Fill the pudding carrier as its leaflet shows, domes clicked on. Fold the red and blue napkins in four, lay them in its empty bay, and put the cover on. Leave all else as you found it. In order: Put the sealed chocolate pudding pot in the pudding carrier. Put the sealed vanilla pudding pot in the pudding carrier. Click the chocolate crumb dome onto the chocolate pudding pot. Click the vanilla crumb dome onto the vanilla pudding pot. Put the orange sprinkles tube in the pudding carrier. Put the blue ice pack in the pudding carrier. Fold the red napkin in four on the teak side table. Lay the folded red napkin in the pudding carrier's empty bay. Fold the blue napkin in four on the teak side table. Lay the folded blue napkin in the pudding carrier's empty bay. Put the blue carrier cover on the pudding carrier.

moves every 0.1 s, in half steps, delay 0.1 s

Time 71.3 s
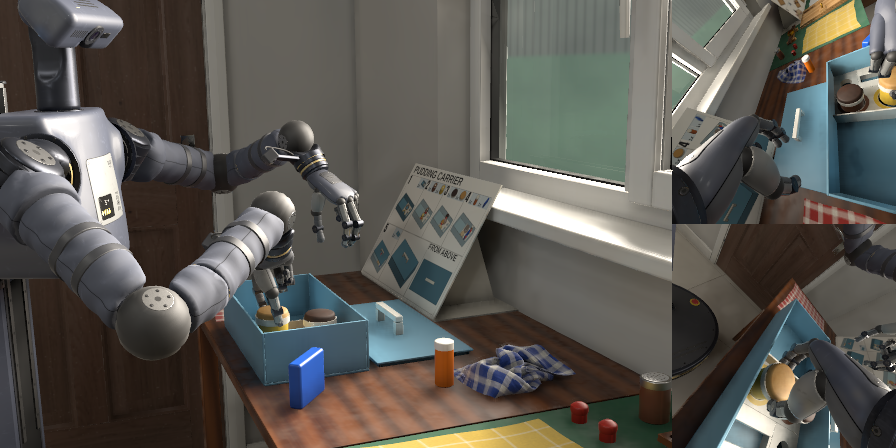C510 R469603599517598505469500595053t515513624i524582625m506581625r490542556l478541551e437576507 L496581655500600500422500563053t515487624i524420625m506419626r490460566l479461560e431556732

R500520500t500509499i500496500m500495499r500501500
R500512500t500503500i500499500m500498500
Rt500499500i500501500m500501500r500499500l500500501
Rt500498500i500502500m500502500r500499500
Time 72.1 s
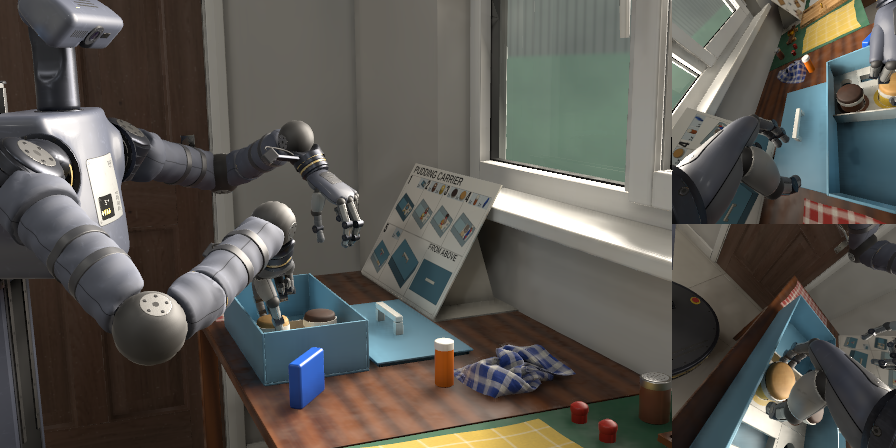C510 R469605599517598505469500595063t515508625i524587625m506586625r490541557l478541552e436577507 L496581655500600500422500563053t515487624i524420625m506419626r490460566l479461560e431556732

R500494500r500499507l501497504
R500470500l501499505
R500444500t500504500i500495500m500496500r500500505l501499505e520470497
R508426497500502500500t500505500m500495500
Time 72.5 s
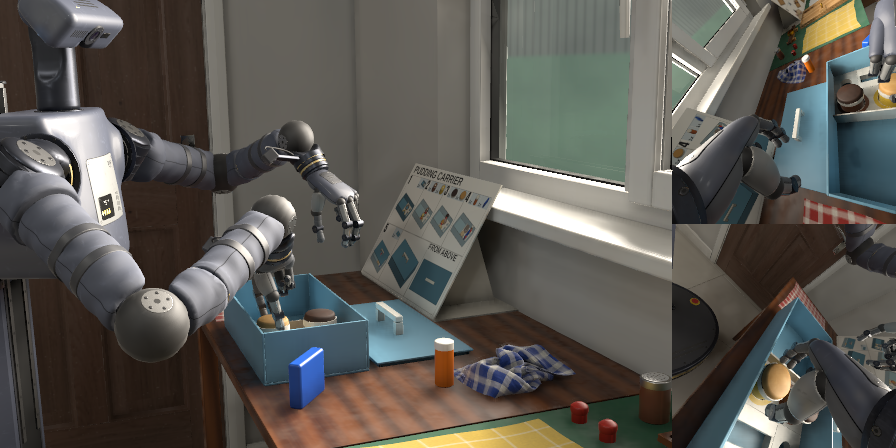C510 R469599599517598505469500595064t515507625i524586625m506586625r490540565l479539558e438574507 L496581655500600500422500563053t515487624i524420625m506419626r490460566l479461560e431556732

R520426491498504501500i500495500m500495500
R547450478497514503500t500501500i500499500m500499500
R575478466496526506500t500505500i499497500m500497500r500500499l500501499
R590494460496530506500t500502500i500498500m500499500r500500501l500501500
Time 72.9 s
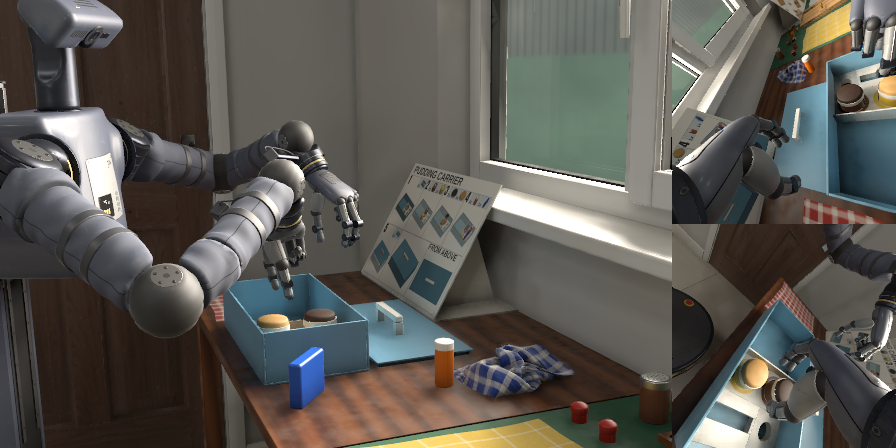C510 R478588595515599501480502598055t515512625i524582625m506581625r490540566l479539560e442567507 L496581655500600500422500563053t515487624i524420625m506419626r490460566l479461560e431556732

R594498458495530504500t500503500i500498500m500498500r500500499
R594500458493530504500t500499500m501500500r500500501
R594500458493530504500
R594500458494530502500m500501500
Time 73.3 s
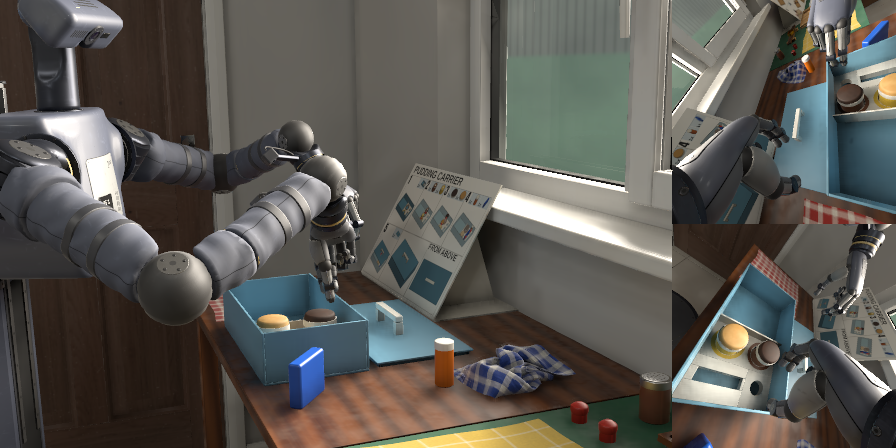C510 R499588585510599494502505600052t515513625i524580625m507580625r490540566l478540560e446563509 L496581655500600500422500563053t515487624i524420625m506419626r490460566l479461560e431556732

R594500458494530502500
R592500459492530503500
R592500461492530503500
R594500460494530502500
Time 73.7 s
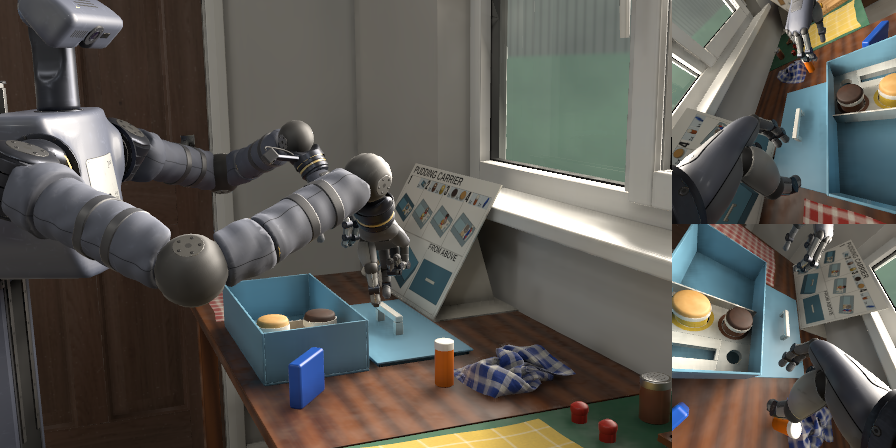C510 R519588576505599488524510597052t515513625i524580625m506581625r490540567l478540560e451558515 L496581655500600500422500563053t515487624i524420625m506419626r490460566l479461560e431556732

R594500458495530504500
R586510461493528504500
R575522465494524502500
R546540472496516499500
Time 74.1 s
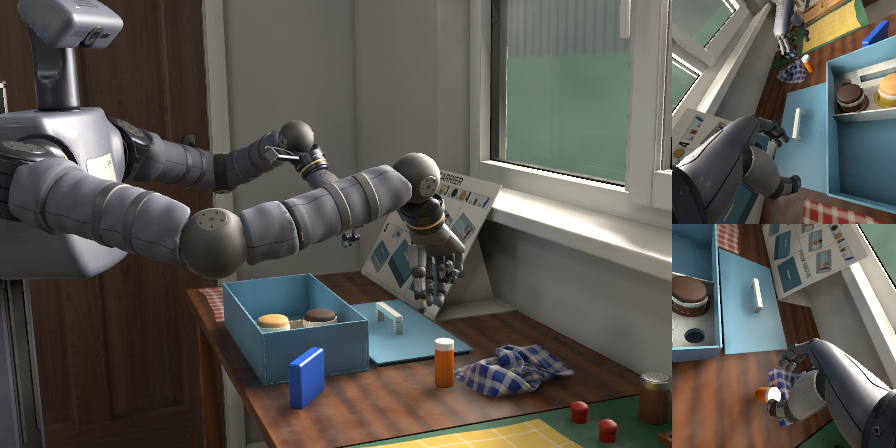C510 R537590567499599484543515589052t515513625i524580625m506581625r490540567l478540560e457552526 L496581655500600500422500563053t515487624i524420625m506419626r490460566l479461560e431556732

R518550484
R502538493
R499514498
hold
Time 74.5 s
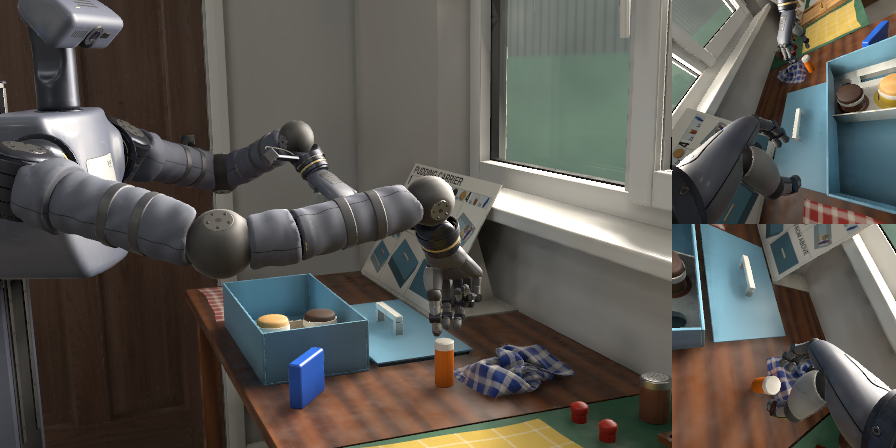C510 R539598565499599483545516588052t515513625i524580625m506581625r490540567l478540560e457555527 L496580655500600500422500563053t515487624i524420625m506419626r490460566l479461560e431556732

hold
R499512496
R497528492e495506491
R499534490e496510495
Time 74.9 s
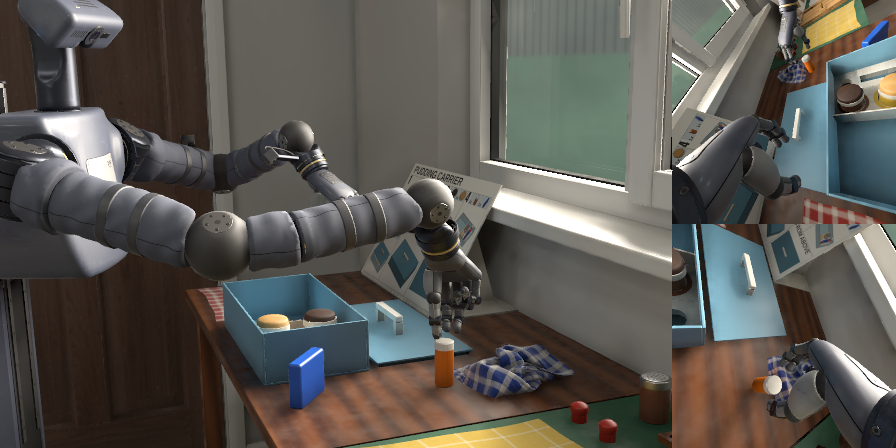C510 R539601565499599483545516588052t515513625i524580625m506581625r490540567l478540560e457555526 L496581655500600500422500563053t515487624i524420625m506419626r490460566l479461560e431556732

R499530492e496512499
R499520498
hold
hold
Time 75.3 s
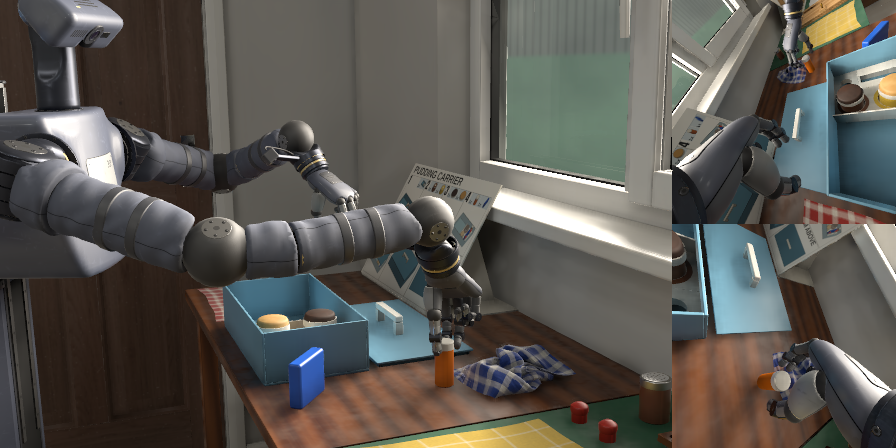C510 R539605564499599483545516588052t515513625i524580625m506581625r490540567l478540560e456557526 L496581655500600500422500563053t515487624i524420625m506419626r490460566l479461560e431556732

Rt500504500i500496500m500496500
Rt500505500i500495500m500495500
Rt500505500i500495500m500495500
Rt500504500i500495500m500495500
Rt500504500i500495500m500495500
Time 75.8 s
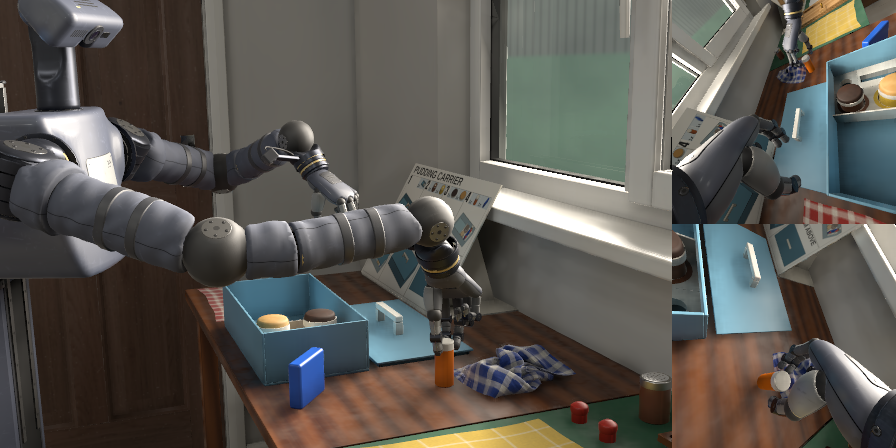C510 R539605564499599483545516588041t516518625i524574625m506575625r490540567l478540560e456557526 L496581655500600500422500563053t515487624i524420625m506419626r490460566l479461560e431556732

Rt499504500i500495500m500495500
Rt499504500i500495500m500495500
Rt500505500i500495500m500495500
Rt500505500i500495500m500495500
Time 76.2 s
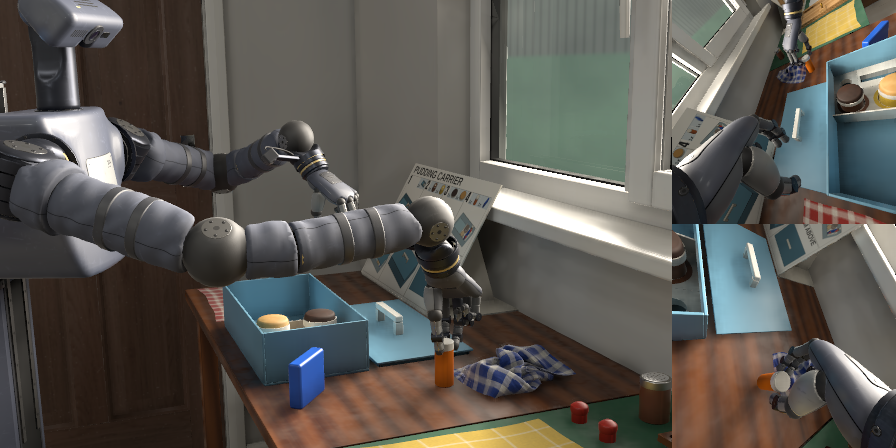C510 R539605564499599483545516588030t515523625i524567625m506568625r490540567l478540560e456557526 L496581655500600500422500563053t515487624i524420625m506419626r490460566l479461560e431556732

Rt500505500i500495500m500495500
Rt500500499i499500500m500495500
Rt500504499i499498499m500499499r500500499
Rt501509498i499496499m500498499r500500498l500500499
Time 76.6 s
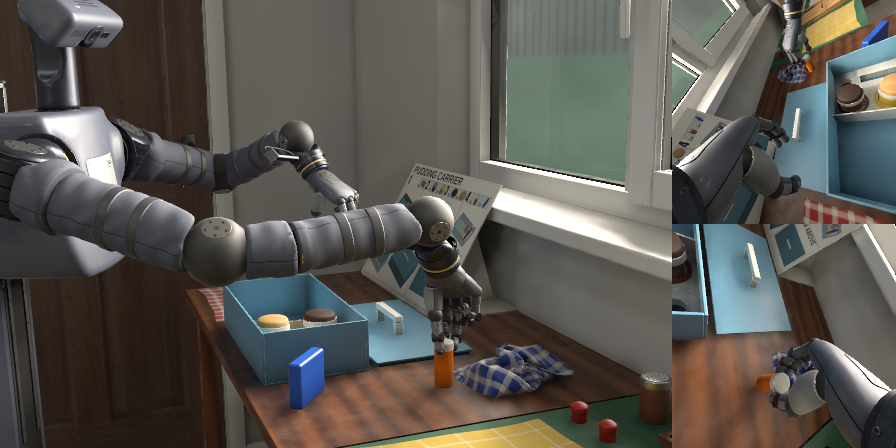C510 R539605564499599483545516588027t515523624i523566626m506564626r490540566l478540560e456557526 L496581655500600500422500563053t515487624i524420625m506419626r490460566l479461560e431556732

Rt501513498i500494499m500497498r500500497l501500497
Rr500500497
Rm500495498r500500497l501500497
Ri499493498r500500497
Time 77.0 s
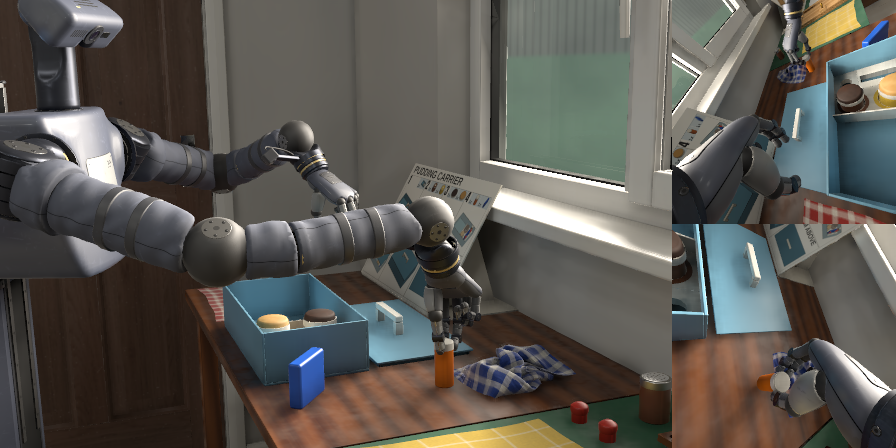C510 R539605564499599483545516588025t515526625i524566626m506565625r490540563l479540557e456557526 L496581655500600500422500563053t515487624i524420625m506419626r490460566l479461560e431556732

Rr500500497l500500498
Rt501511497r500500497l500500498
R500496500t501512497l500501498
R499476503r500501497l500501498
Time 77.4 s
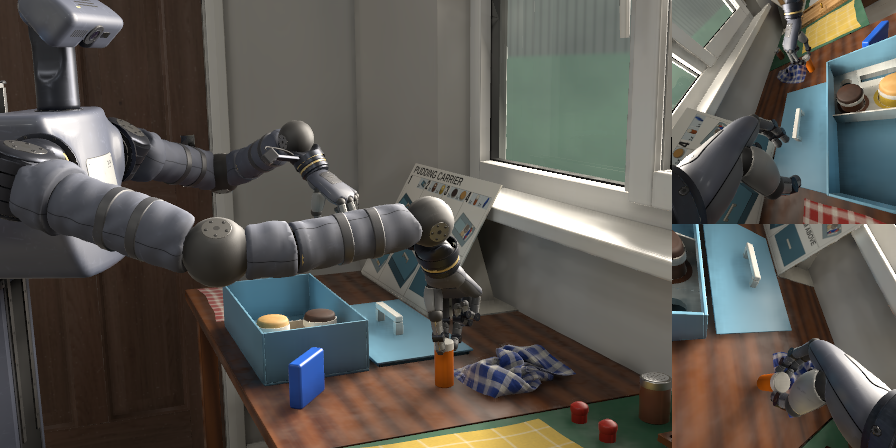C510 R539605564499599483545516588025t514526624i524566626m506565625r490540559l479540554e456557526 L496581655500600500422500563053t515487624i524420625m506419626r490460566l479461560e431556732

R499450504t502512497l500501498
R501424508
R499410515m500494498r500501499l500501498
R491408522500496500500
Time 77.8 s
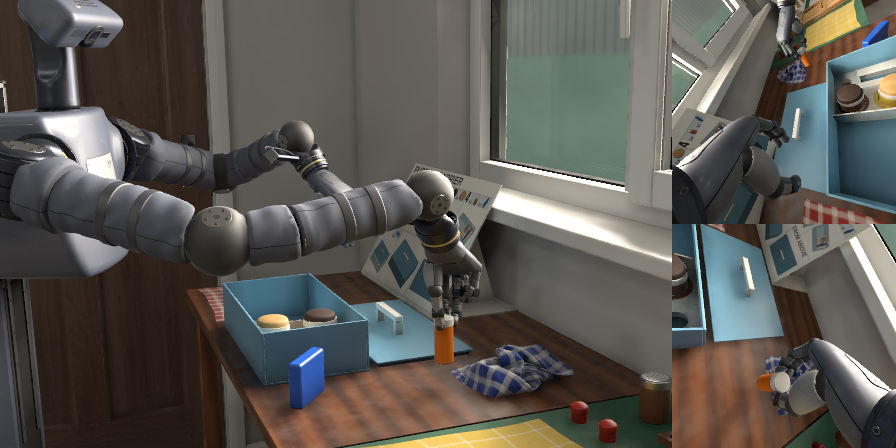C510 R539590565499599483545516588024t515526624i524566626m506565625r490541557l478541552e458551526 L496581655500600500422500563053t515487624i524420625m506419626r490460566l479461560e431556732

R479418526500492500500
R465446527500482500500r499501499
R450476527500472500500e493500479
R440494528501466502500
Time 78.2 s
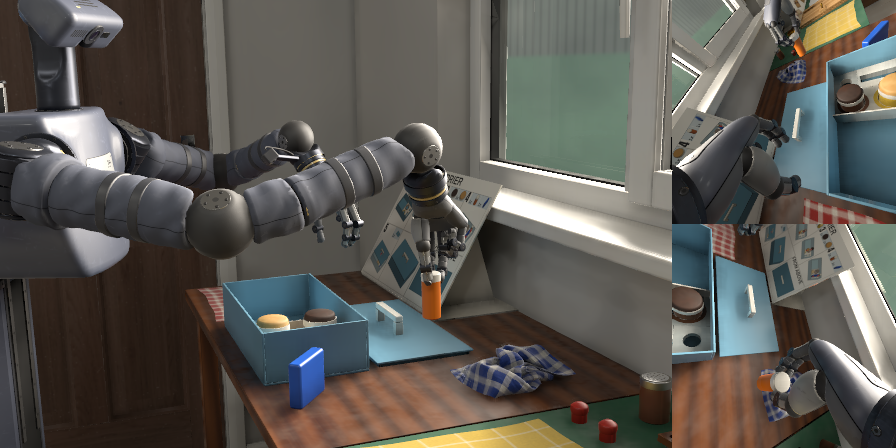C510 R532578571502598483534516593024t515526624i524566626m507565625r490542556l478542551e458547523 L496581655500600500422500563053t515487624i524420625m506419626r490460566l479461560e431556732

R436498530501464502500
R435500532501464502500
R435500532500466500500
R435500532500466500500
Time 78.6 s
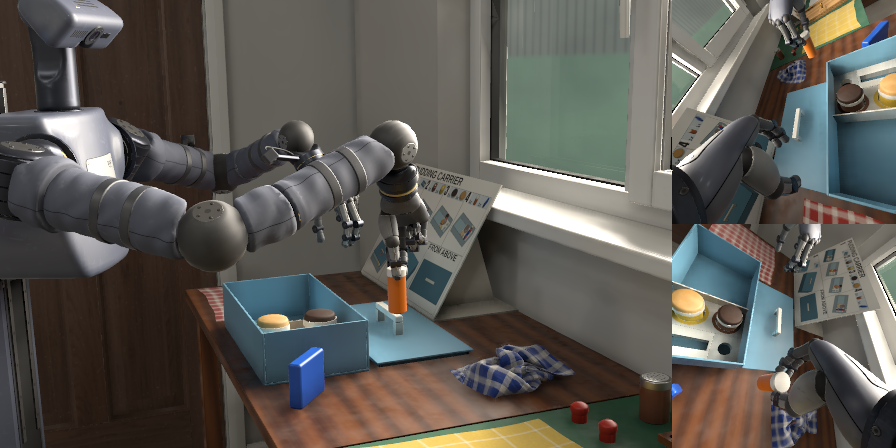C510 R518578578506598484508516598024t515526624i524566626m507565625r490542556l478542551e455551520 L496581655500600500422500563053t515487624i524420625m506419626r490460566l479461560e431556732

R435500532501466502500
R436500530501466502500
R436500530501466502500
R440500528501468502500
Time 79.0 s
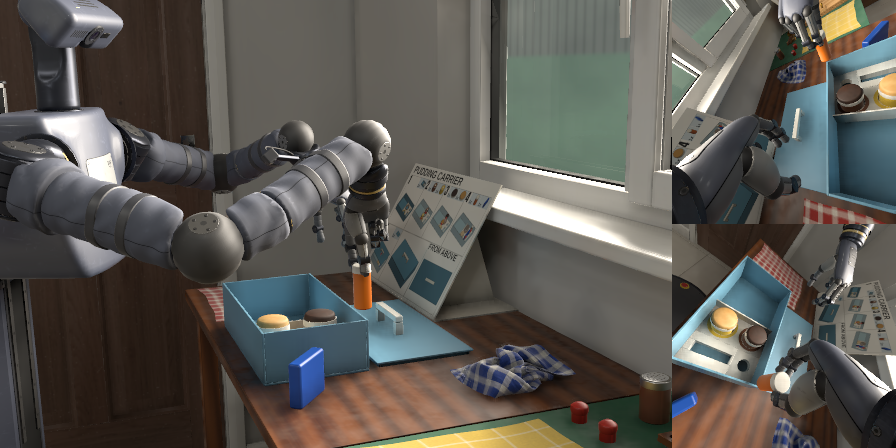C510 R504578585510598486483516597024t515526624i524566626m507565625r490542556l478542551e454555519 L496581655500600500422500563053t515487624i524420625m506419626r490460566l479461560e431556732

R448500526501472502500e501502502
R469500515500484500500
R491500503500494500500
R500500500
